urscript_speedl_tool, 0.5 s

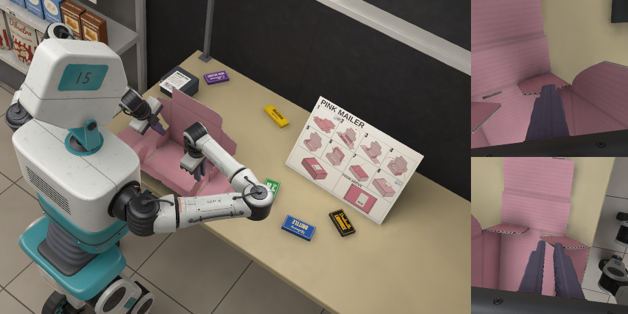R 46 1516 1137, 10 98 15, -55 18 -82, 14. L -102 1555 1357, 37 88 28, 50 -45 74, 0. Base. Camera 1635, 9 77 63, 99 -11 0

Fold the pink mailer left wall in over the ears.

speedl(in_tool([0.000, -0.014, 0.040, 0.00, 0.00, 0.00]), a=5) # right
rq_move(227) # right
speedl(in_tool([0.000, 0.000, 0.000, 0.00, 0.00, 0.00]), a=5) # left
rq_move(255) # left
set_base([0.000, 0.000, 0.000])
